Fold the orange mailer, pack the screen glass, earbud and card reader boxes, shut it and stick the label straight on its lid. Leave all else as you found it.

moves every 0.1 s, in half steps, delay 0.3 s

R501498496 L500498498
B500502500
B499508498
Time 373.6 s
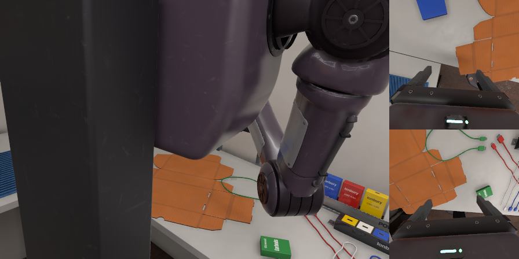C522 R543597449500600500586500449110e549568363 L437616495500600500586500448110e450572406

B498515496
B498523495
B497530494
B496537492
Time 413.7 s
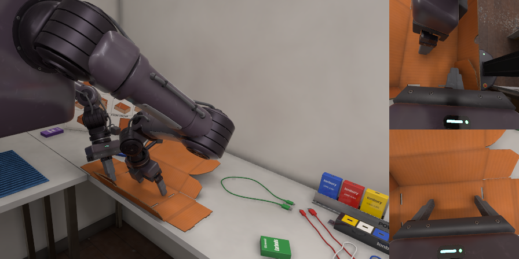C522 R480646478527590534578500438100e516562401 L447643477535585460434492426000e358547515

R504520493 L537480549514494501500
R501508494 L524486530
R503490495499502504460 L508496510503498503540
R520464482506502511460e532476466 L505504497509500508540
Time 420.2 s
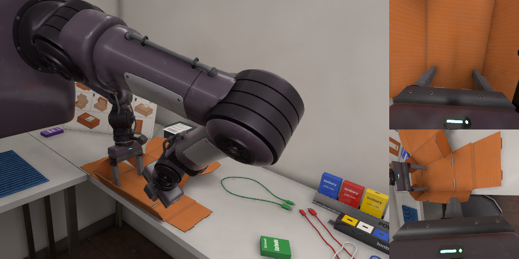C522 R485628434476579556564556448000e523530337 L459646488515598487437500422090e383548516

R520540547496498499500
R531502546494498501500
R530484543494498501500
R528486549492498500500
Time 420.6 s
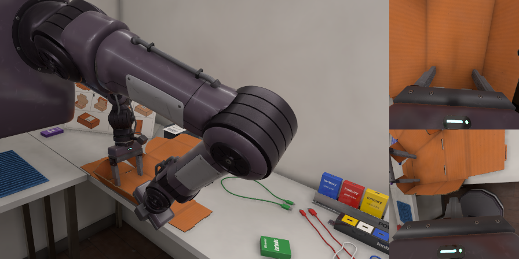C522 R481641431473579555563558449000e524537341 L459646488515598487437500422090e383548516

R516488557492496500500
R504490558494496501500
R491496553494496501500
R479502551492496500500
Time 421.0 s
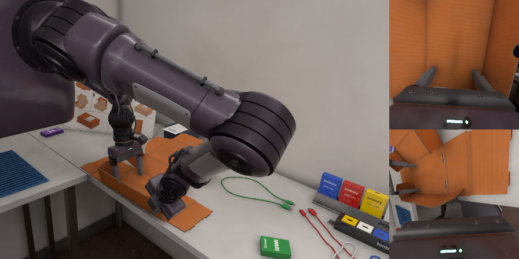C522 R487640441471581551564556447000e526539348 L459646488515598487437500422090e383548516

R463508539492496500500
R451510528492496500500
R445514511491496502500e499520543
R446512496491496502500
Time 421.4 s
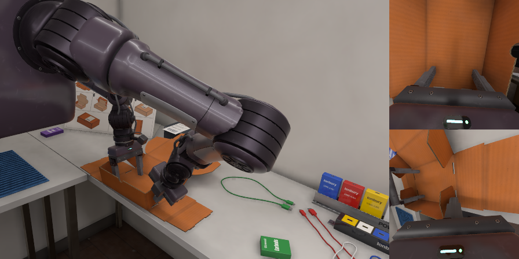C522 R486640453469584545566553446000e528545359 L459646488515598487437500422090e383548516

R465508492
R494500501
R536490524503502495500
R568482543505506487540
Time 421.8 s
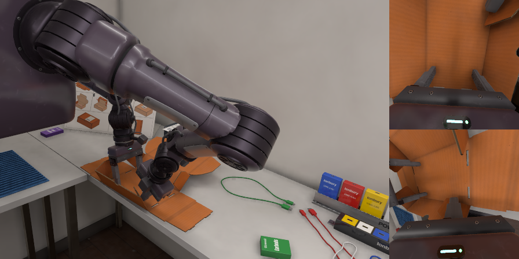C522 R475642456467586538567550445000e528550369 L459646488515598487437500422090e383548516

R585482522502508480540
R590486489499506477540
R590490460495504474540e510464465
R586498443489504475540e508466463
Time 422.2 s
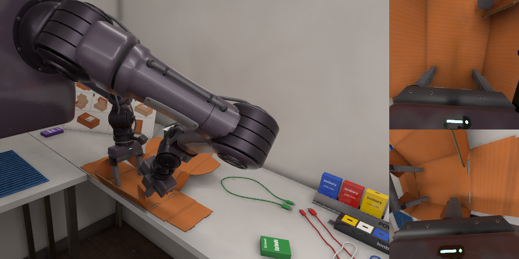C522 R483640462474588541569546444000e529548369 L459646488515598487437500422090e383548516

R579508439480502477540e506476483
R569516443473498482540
R566518449468496485534
R559518455470498487500
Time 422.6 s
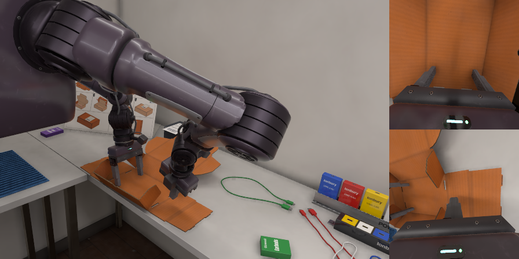C522 R501638453490592537573532440000e530542363 L459646488515598487437500422090e383548516

R535512473481498492500
hold
hold
hold
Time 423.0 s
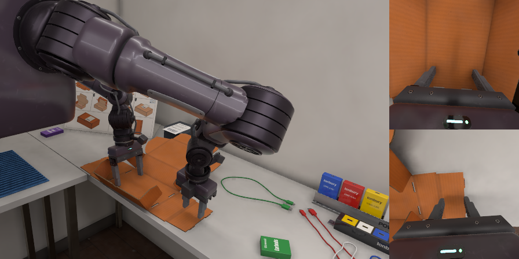C522 R516642442501599517577510437047e531540365 L459646488515598487437500422090e383548516

R497514505498500500500
R494526509496500501500
R492522509
R492512507
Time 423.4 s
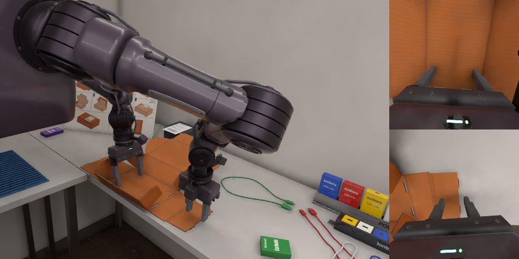C522 R517643440502599514578507437047e531540366 L459646488515598487437500422090e383548516

R493504505
R491502504
R490502506
R490502508
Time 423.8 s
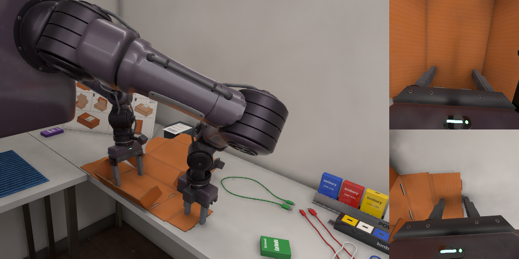C522 R516647442502599512578506437047e531543370 L459646488515598487437500422090e383548516

R490498506503500503500
R492492507505500505500
R492486507508500510500
R490478506511500515500
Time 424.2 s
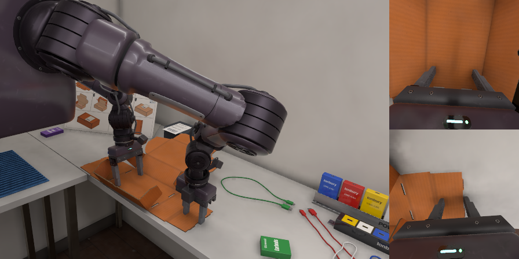C522 R515647443502599511578505437048e531544371 L459646488515598487437500422090e383548516

R490474508516500520500
R488472510521500525500
R485470511523500527500
R481468514524500530500
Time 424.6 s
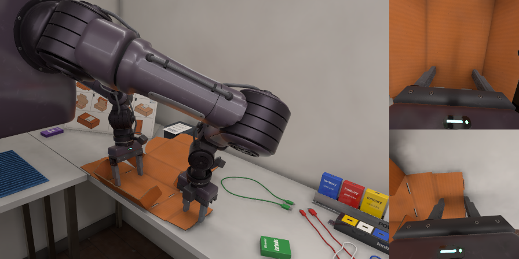C522 R515644443495598517577515437048e531541364 L459646488515598488437500422090e383548516

R476468517524500530500
R471470522523498527500
R463472529520498523500e500494492
R456476535515498517500
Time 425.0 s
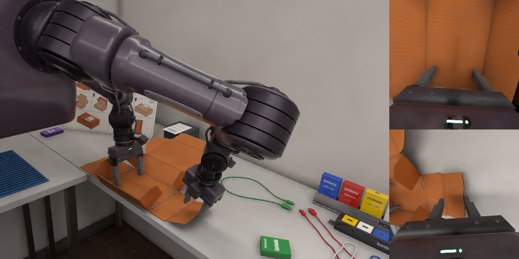C522 R514638443479593531572536440049e530538357 L459646488515598488437500422090e383548516

R448480540510498512500
R446488542
R453496537
R468496526
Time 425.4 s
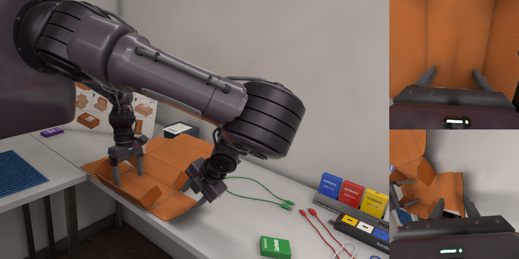C522 R511631446467585541566552445048e530535353 L459646488515598488437500422090e383548516

R502476500504502501500
R532456476506502499500 L496516499
R557474455507504497500 L498506500
R573512446507504495460 L498488500
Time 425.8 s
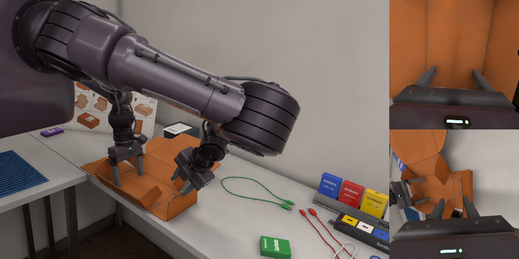C522 R502627453464583542565555447047e530536355 L459646488516598487437500422090e383548516

R572538450507504495460 L500448498
R560550460507504495460 L498412502500500500520
R545558471505506495500 L481404512505500505500e492450519
R530560482505506495468 L462416525510500512500e498446518
